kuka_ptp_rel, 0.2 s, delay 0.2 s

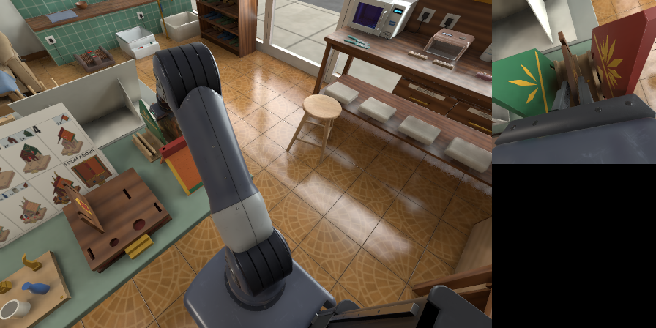R joints 16 49 69 18 29 -28, 706 -146 112, 57 -1 -82, -1 -100 0, 19. Torso joints 466. Base. Camera -5 100 684, 43 -43 -79, -70 -71 0

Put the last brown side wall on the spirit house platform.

PTP_REL {A1 -0.01, A2 -0.04, A3 0.06, A4 -0.06, A5 0.02, A6 0.04}
GRIP(0.0)
